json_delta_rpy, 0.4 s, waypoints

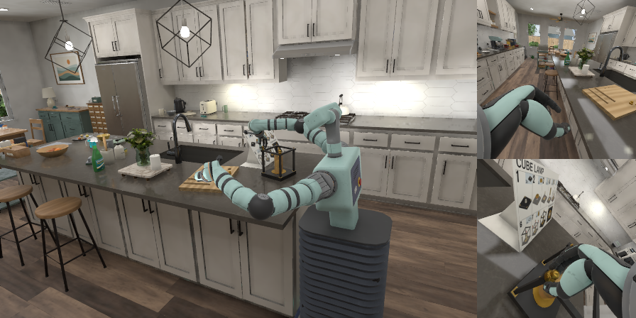R 593 -408 202, 1 0 -100, -16 -99 0, 20, tips 12 22 104, 21 55 106, 6 54 104. L 561 300 250, 18 -75 -64, -97 -23 0, 13, tips 13 -21 104, 13 -58 106, 6 -37 62. Base. Camera -251 1393 786, 47 -82 -31, -87 -48 -6

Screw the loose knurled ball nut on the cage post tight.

{"right": {"position": {"x": 0.1, "y": -0.6, "z": -0.5}, "rotation": {"roll": -0.1, "pitch": 0.1, "yaw": 11.6}, "grip": 0.30, "thumb": {"thumb_x": 0.1, "thumb_y": -0.4, "thumb_z": 0.0}, "index": {"index_x": 0.0, "index_y": 3.4, "index_z": 0.0}, "middle": {"middle_x": 0.0, "middle_y": 3.0, "middle_z": 1.0}}, "left": {"position": {"x": 0.3, "y": 0.2, "z": -0.2}, "grip": 0.16, "thumb": {"thumb_x": 0.3, "thumb_y": 0.7, "thumb_z": 0.0}, "index": {"index_x": 0.4, "index_y": 0.8, "index_z": 0.0}, "middle": {"middle_x": 0.0, "middle_y": -0.1, "middle_z": 0.0}}, "base": {"forward": 0.0, "left": -0.1, "turn_left": 0.0}}
